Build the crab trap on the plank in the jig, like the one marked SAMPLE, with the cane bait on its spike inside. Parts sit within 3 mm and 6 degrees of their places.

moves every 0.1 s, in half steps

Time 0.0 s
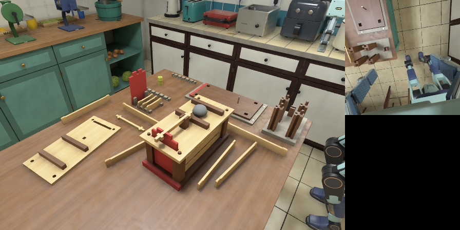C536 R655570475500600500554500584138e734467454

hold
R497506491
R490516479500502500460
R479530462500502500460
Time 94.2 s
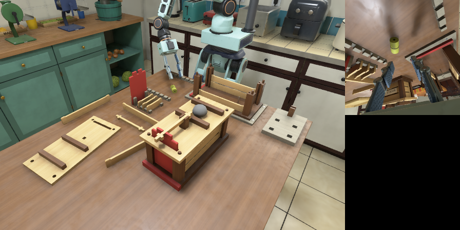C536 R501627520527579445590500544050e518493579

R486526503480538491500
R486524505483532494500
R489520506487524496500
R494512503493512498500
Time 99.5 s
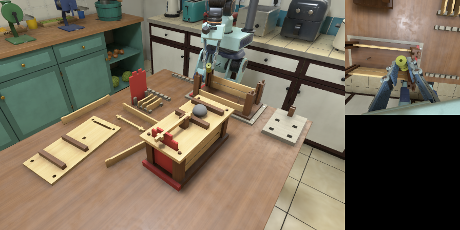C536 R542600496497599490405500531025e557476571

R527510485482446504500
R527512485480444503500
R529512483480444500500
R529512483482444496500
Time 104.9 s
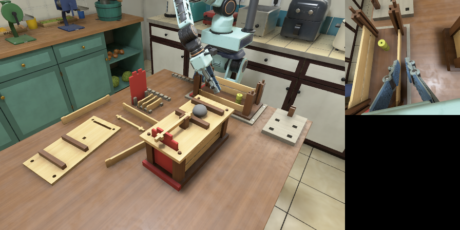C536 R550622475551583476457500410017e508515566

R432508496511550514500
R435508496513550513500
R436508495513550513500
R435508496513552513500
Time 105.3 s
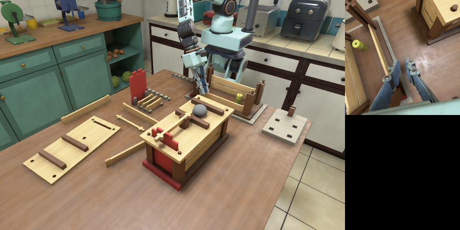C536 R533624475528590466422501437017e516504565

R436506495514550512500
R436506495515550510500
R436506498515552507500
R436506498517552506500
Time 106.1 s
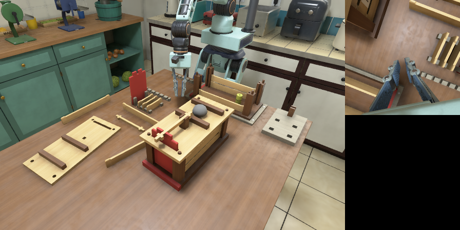C536 R505626474498598481401500510017e533503550

R427508496517550497500
R419510497516552496500
R421512496516550496500
R427510496513542496500
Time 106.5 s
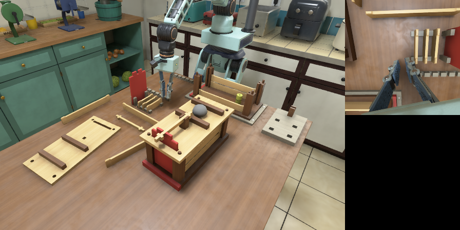C536 R488628473497600494412500547017e531515542

R436510498509534494500
R449506499506524497500
R466506500504516499500
R486504497
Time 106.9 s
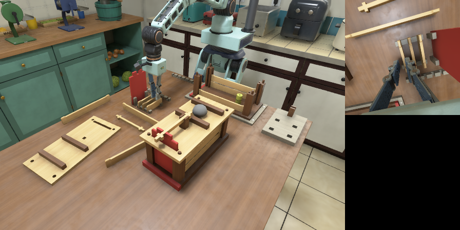C536 R477630473500600501423500563017e526529539

hold
hold
R496512499
R494528497499498501500
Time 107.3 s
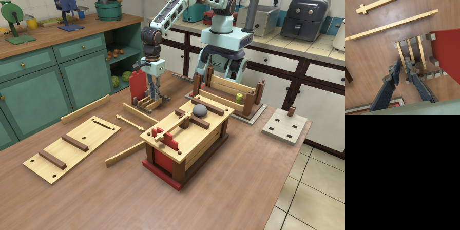C536 R476631472499600500423499564017e525530539

R494540497
R499540499
R500536500
R500526500
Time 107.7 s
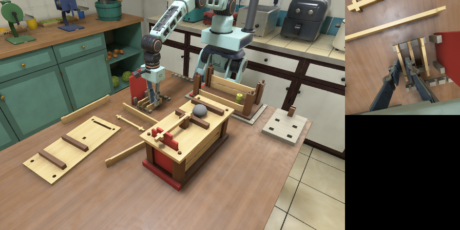C536 R476639472499600500422499563017e524535538

hold
R499502499
hold
R500500500500500500483
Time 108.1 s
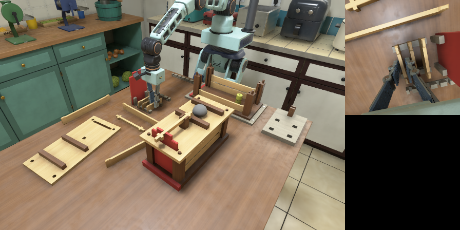C536 R476641472499600500422499563017e524537538

hold
hold
hold
hold
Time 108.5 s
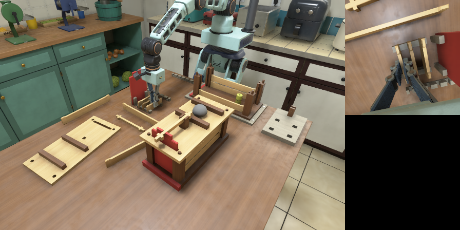C536 R476641472499600500422499563007e524537538

hold
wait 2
R500486500
R503468500
R514456500
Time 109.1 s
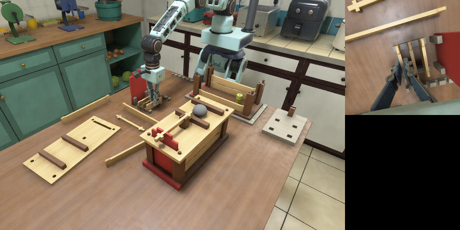C536 R476637472499600500422499563007e525534538

R531454500
R557454498
R581456497
R595462497
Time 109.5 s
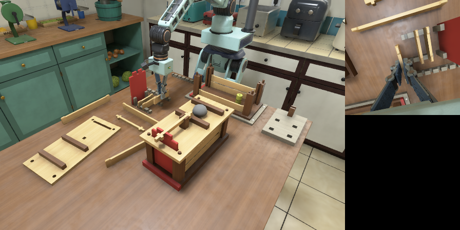C536 R485629472499600499422499563007e531520539

R602466496
R605470496
R605470496
R605472496
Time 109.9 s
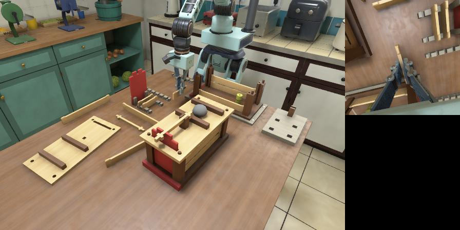C536 R510621470498600499422499563007e544507540

R605472496
R605472496
R603470497
R603470497
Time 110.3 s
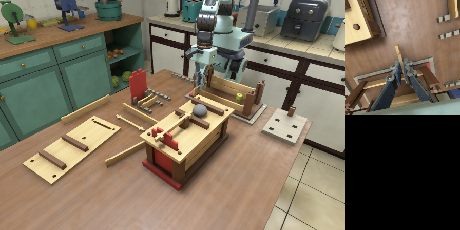C536 R533614469499600499422499563007e556499542

R602472496
R602472496
R603472497
R605470496500498500500
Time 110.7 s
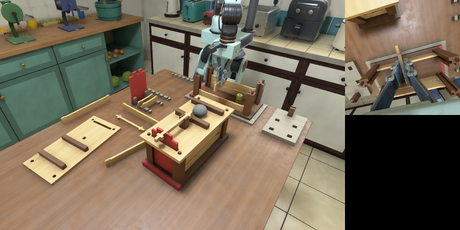C536 R556608468499600499423499563007e567494544

R605472496
R602472496
R602472496
R602472496
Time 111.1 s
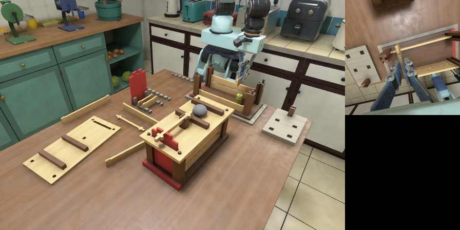C536 R579602467499600499422499563007e577492546

R593480496
R569504497
R540526498
R516534499
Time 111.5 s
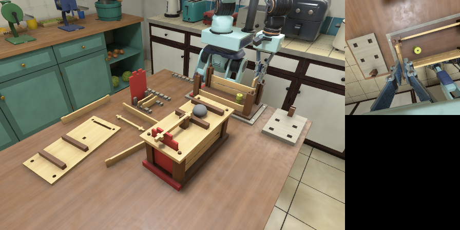C536 R594602466498600500422499563007e584493545

R504528501
R501514501
hold
hold
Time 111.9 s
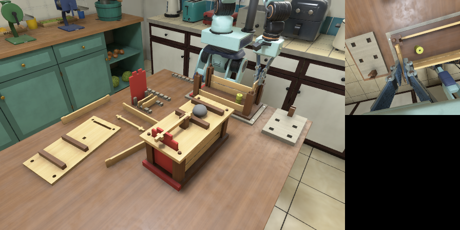C536 R594606466499600499422500563007e584494544

hold
R500504500
R501508499500500497500
R503512500
R500516500
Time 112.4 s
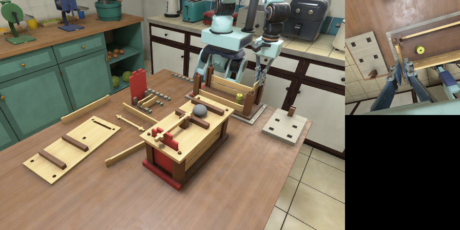C536 R595607466500600499422501562007e584495543

R499520501
R499526501
R500538500
R500550500
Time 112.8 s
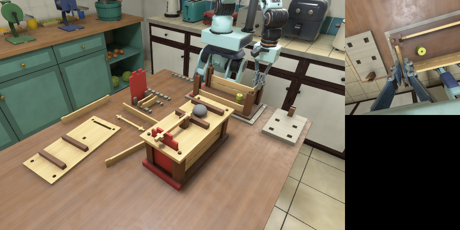C536 R595613466500600500422500563007e584497541

R500556500
R500556500
R500556500
R500556500
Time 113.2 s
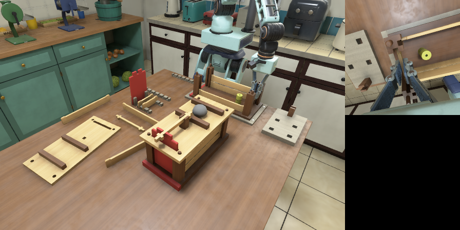C536 R595626466500600500422500562007e585503536

R500552500
R500544500
R500530500
R500520500
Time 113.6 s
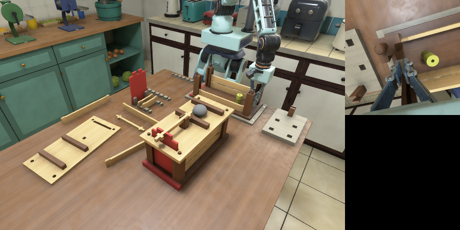C536 R595635466500600500422500562007e585508533

R500510500
hold
hold
R500490500
R500472500
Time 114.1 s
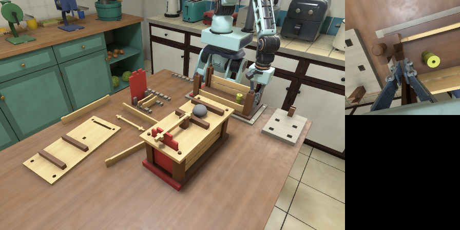C536 R595635466500600499422500562007e585508533

R500458500
R500454500
R500454500
R500452500
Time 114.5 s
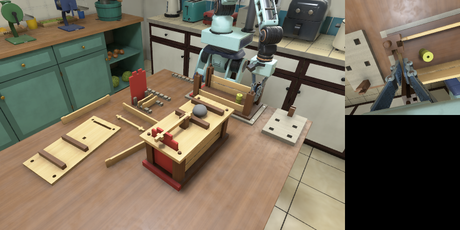C536 R595626466500600499422501562007e585503536

R500452500
R500454500
R500454500
R500454500
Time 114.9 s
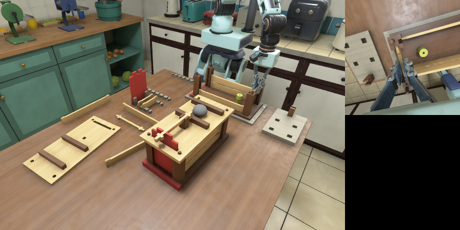C536 R595617466500600499422501562007e584498540

R499454499
R500460500
R500468500
R500478500
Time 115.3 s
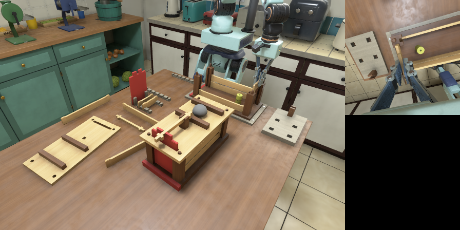C536 R595607466500600499422501562007e584495543

R500488500
hold
hold
hold
R500506500
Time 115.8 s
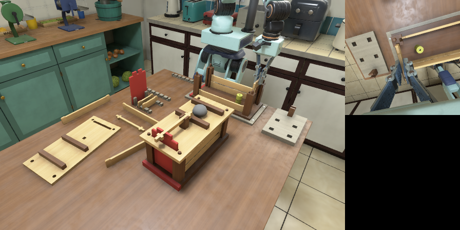C536 R595605466500600499422500562007e584494544

R500512500
R500516500
R500516500
R500520500
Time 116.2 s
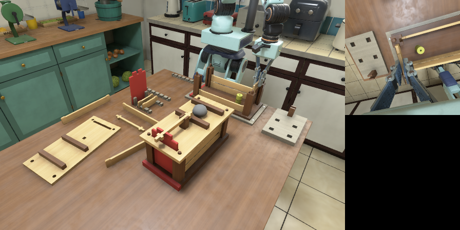C536 R595608466500600499422500563007e584495543

R500526500
R500538500
R500550500
R500556500
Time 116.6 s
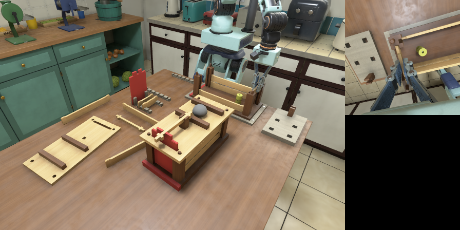C536 R595616466500600500422500563007e584499540

R499556501
R499556501
R500556500
R500550500
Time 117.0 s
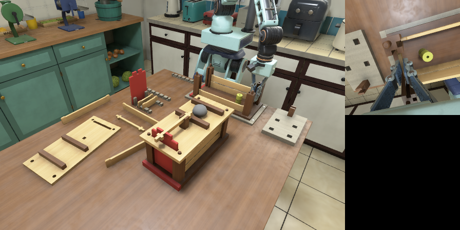C536 R595629466500600500422500562007e585505535

R500544500
R500532500
R500522500
R500510500
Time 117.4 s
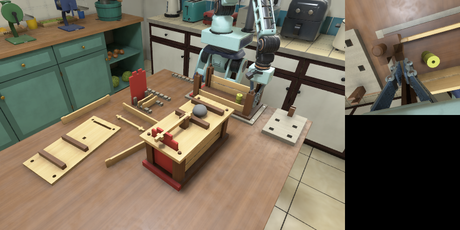C536 R595636466500600500422500562007e585509533

hold
hold
R500506500500500500514
hold
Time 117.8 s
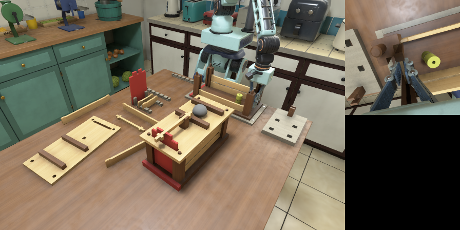C536 R595637466500600500422500562015e585509532

hold
hold
hold
hold
R500480500
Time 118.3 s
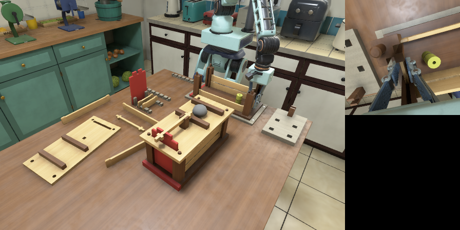C536 R595637466500600499422501562021e585509532

R500458500500500500496
R500434500
R500416500
R500402500
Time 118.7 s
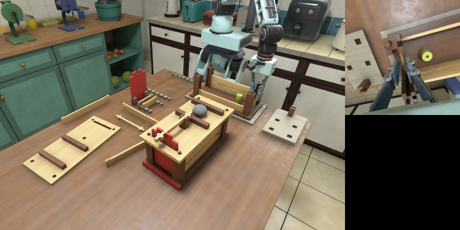C536 R595623466500600499422501562017e585502537

R493400501
R460424502
R424454505
R401486507
